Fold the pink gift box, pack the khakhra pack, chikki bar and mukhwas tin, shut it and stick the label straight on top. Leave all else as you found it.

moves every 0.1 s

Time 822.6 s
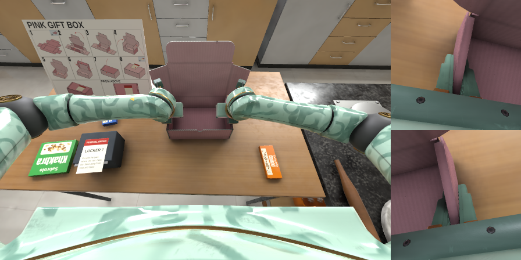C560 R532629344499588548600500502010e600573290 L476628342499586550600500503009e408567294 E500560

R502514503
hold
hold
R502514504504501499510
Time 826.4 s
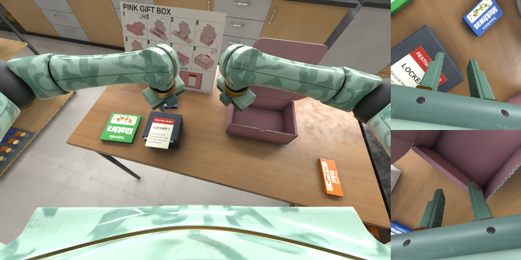C560 R533607336514596526560513421036e595558300 L476607335491596527579491560036e412551301 E500560

R501500499 B487544549
B488539543
B490532536
B493524527
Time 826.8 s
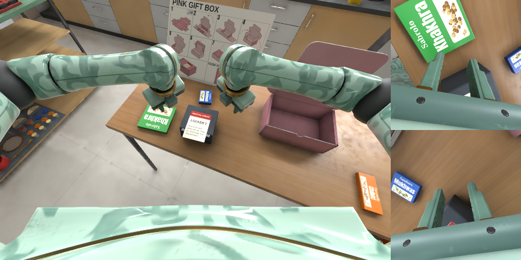C560 R533607336514595526560513421036e597558299 L476607335491596527579491560036e414551303 E500560

B496515517
hold
hold
hold
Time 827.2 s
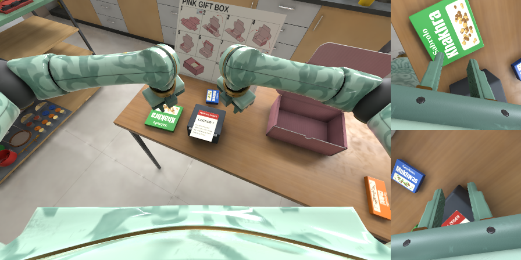C560 R533607336514596526560513421036e594558300 L476607335491596527579491560036e411551301 E500560

hold
hold
hold
hold
